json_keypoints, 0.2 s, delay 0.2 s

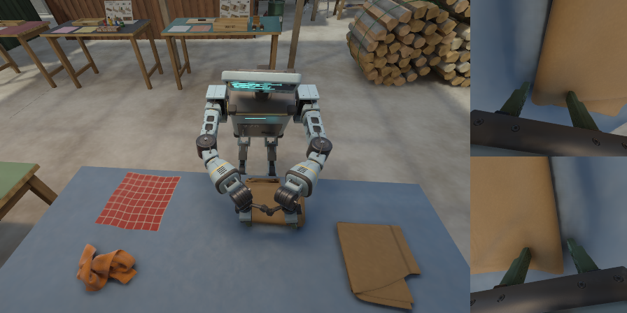R 644 -51 824, -11 16 -98, 99 0 -11, 63. L 650 149 832, -8 29 -95, -100 0 9, 63. Base. Camera 1133 -52 1736, -69 -7 -72, -6 100 -4
{"right": {"points": [657.4, -70.4, 941.2, 603.1, -50.8, 828.1, 685.4, -50.8, 818.9]}, "left": {"points": [659.9, 113.7, 946.2, 608.6, 149.0, 835.5, 691.2, 148.8, 828.3]}, "base": [0.0, 0.0, 0.000]}

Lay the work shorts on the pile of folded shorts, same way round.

{"right": {"points": [656.6, -69.6, 934.4, 602.3, -49.9, 821.4, 684.6, -50.0, 812.2]}, "left": {"points": [659.1, 115.7, 939.4, 607.9, 151.0, 828.7, 690.5, 150.8, 821.5]}}
